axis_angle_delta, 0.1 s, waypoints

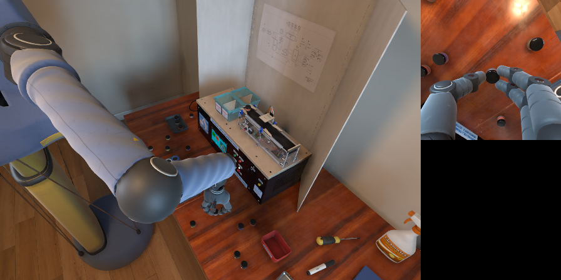R 446 -647 71, 1 0 -100, -61 79 -1, 19, tips 0 -21 176, 15 20 178, -15 20 178. Base. Camera 91 -1060 1077, 43 56 -71, 80 -60 1

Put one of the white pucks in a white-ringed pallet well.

position: -2.1 4.8 0.9; rotation: 0.66 0.30 -0.68 0.4; gripper: 0.4; thumb: 0.0 0.5 -0.2; index: 0.0 -0.5 -0.1; middle: 0.0 -0.6 -0.2
base: 0.0 0.0 0.0
